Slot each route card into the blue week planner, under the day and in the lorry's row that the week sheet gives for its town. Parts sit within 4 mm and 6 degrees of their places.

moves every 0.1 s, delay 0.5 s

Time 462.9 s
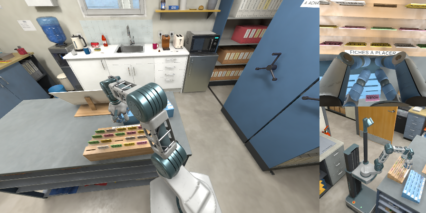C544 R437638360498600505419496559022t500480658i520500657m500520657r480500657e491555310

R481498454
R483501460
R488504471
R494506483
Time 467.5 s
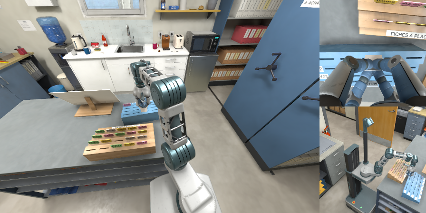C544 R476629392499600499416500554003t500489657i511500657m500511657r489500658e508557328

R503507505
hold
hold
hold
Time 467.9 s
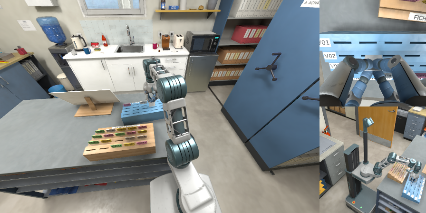C544 R488633407499600499415500553003t500489657i511500657m500511657r489500658e512562339

hold
R501504500
R502507501500501500500
R502508501
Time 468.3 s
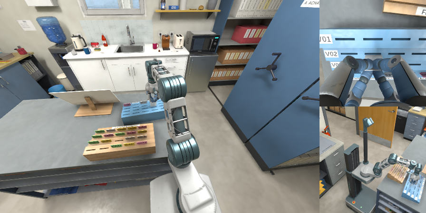C544 R489635408499600500415500553003t500490657i511500656m500511657r489500658e512563341

R501508500
R500510499
R500511500
R500514499
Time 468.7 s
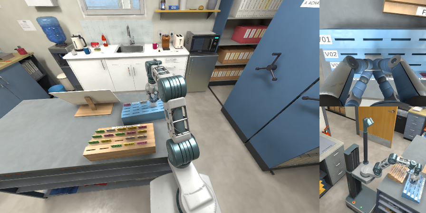C544 R489637409500600500415500553003t500490657i511500656m500511657r489500658e512563341

R500516499i487499493m499486493r516499491
R499516499i487499493m499486493r516499491
R499514500i487499493m499486493r516499491
R500510500i487499493m499486492r516499491
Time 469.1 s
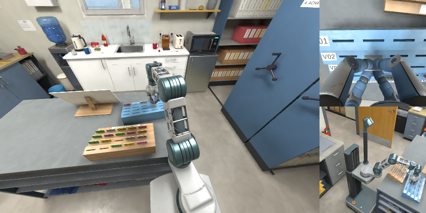C544 R489641409500600500416500554003t500490657i511500656m500511657r489500658e512563341

R501506500i487499493m499486492r516499491
R501503500i487499493m499486492r516499491
R500501500i487499493m499486492r516499491
Ri487499492m499486492r516499491
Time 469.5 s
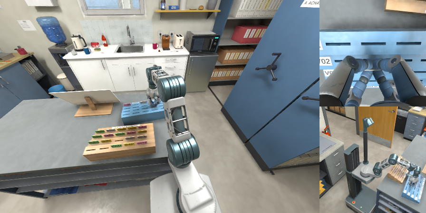C544 R489647408500600500416500554002t500489657i511500657m500511657r489500658e512564342

Ri487499492m499486492r516499491
Ri487499492m499486492r516499491
Rt500505498i493499497m499493497r508499496
R500500500t500500501i500500501m500500501r500500501
Rt500498500i502500500m500502500r498500500
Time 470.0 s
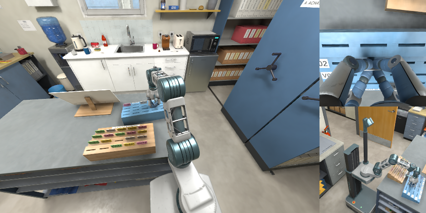C544 R489649408500600500416500554002t500490657i511500656m500511657r489500658e511564342

R500499500t500496499i504500499m500504499r496500499
R500496500t500491499i508500499m500508499r492500499
R500489500t500491499i510500500m500509499r492500499
R498483496t500495500i505500501m500505500r494500500
R494479489i501500501r498500500
R487479477500501500500e492489479
R479483464t500501500r501500500e490485470
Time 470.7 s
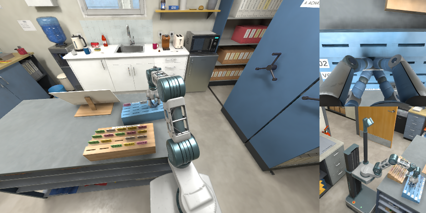C544 R489648408500600500416500554009t500486657i515500657m500514657r486500658e512564342

R473489455500501499500
R472493452500502499500
R473496452499502500500
R472497452499501500500
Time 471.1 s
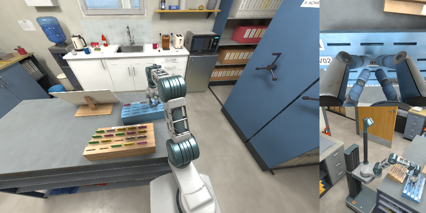C544 R487641405499600500416499554022t500479657i521500657m500520657r479500657e511561337

R472497451499501500500
R471497451499502500500
R471497451
R472498452499501500500
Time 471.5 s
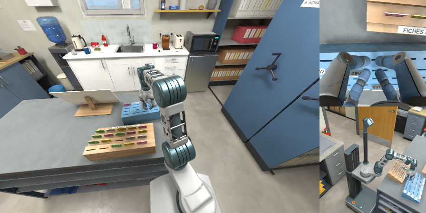C544 R476637387500600501417499556021t500480657i520500658m500520657r480500657e507554322

R472498452499502500500
R472497452
R472497451500501500500
R472498451500501500500
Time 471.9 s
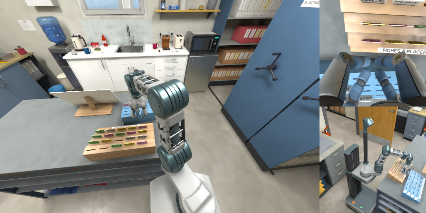C544 R464636366500600501418499558021t500480657i520500658m500520657r480500657e505551308

R473499453
R475502456499501500500
R480505465
R487508478
